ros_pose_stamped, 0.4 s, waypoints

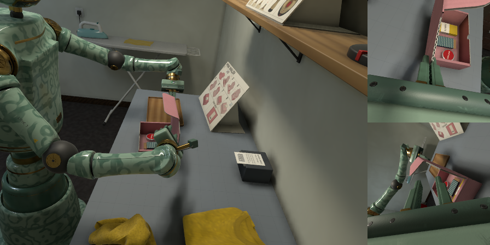R 599 -188 205, 17 97 -14, 56 -22 -80, 28. L 627 155 151, -1 -74 -67, -100 0 1, 2. Base. Camera 508 -962 695, 14 86 -49, 99 -10 11
right_pose: {position: {x: 0.5987, y: -0.1877, z: 0.2045}, orientation: {x: -0.736, y: -0.169, z: -0.257, w: 0.603}}
right_gripper: {position: 0.0277}
left_pose: {position: {x: 0.6269, y: 0.1547, z: 0.1508}, orientation: {x: 0.648, y: -0.645, z: 0.282, w: 0.290}}
left_gripper: {position: 0.0020}
base: {forward: 0.0000, left: 0.0000, turn_left: 0.000}

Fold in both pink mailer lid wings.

right_pose: {position: {x: 0.6103, y: -0.1889, z: 0.1980}, orientation: {x: -0.730, y: -0.381, z: -0.281, w: 0.493}}
left_pose: {position: {x: 0.6268, y: 0.1548, z: 0.1510}, orientation: {x: 0.647, y: -0.645, z: 0.284, w: 0.291}}
left_gripper: {position: 0.0000}
base: {forward: -0.0002, left: 0.0000, turn_left: 0.000}
